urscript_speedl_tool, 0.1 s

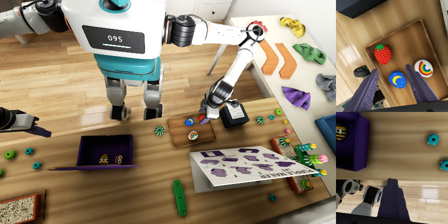R -445 688 176, 18 98 1, -98 18 -5, 0. L 262 735 305, 0 100 -2, -8 -2 -100, 59. Base. Camera 819, 10 91 40, 99 -11 0

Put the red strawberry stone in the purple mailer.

speedl(in_tool([0.000, 0.000, 0.000, 0.00, 0.00, 0.00]), a=5) # right
rq_move(254) # right
speedl(in_tool([0.034, -0.032, -0.001, 0.00, 0.00, 0.00]), a=5) # left
rq_move(138) # left
set_base([0.000, 0.000, 0.00])
